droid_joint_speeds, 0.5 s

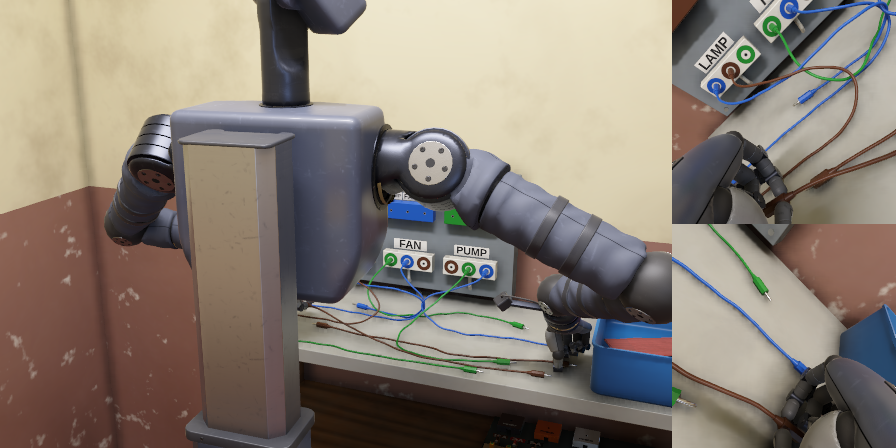R joints -23 67 -13 116 15 -43 54, 398 -399 -4, 3 -9 -100, 100 -5 4, 1, tips 17 35 106, 19 58 108, 6 43 74, -10 40 66, -22 39 60. L joints 43 44 -85 129 8 -87 79, 398 128 48, 3 8 -100, -100 7 -3, 0, tips 17 -37 105, 19 -57 107, 7 -44 63, -10 -43 56, -22 -42 51. Torso joints 761. Base. Camera -971 -456 673, 90 34 -28, 35 -94 -2

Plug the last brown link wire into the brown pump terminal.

[0.00, 0.00, 0.00, 0.00, 0.00, 0.00, 0.00, 1.00, 0.005, 0.039, -0.027, 0.007, -0.034, -0.027, 0.000, 0.001, -0.008, 0.000, 0.000, -0.009, 0.002, 0.001, -0.008, 0.00, 0.00, 0.00, 0.00, 0.00, 0.00, 0.00, 1.00, 0.000, 0.000, 0.000, 0.000, 0.000, 0.000, 0.000, 0.000, 0.000, 0.000, 0.000, 0.000, 0.000, 0.000, 0.000, 0.000, 0.000, 0.000, 0.000]
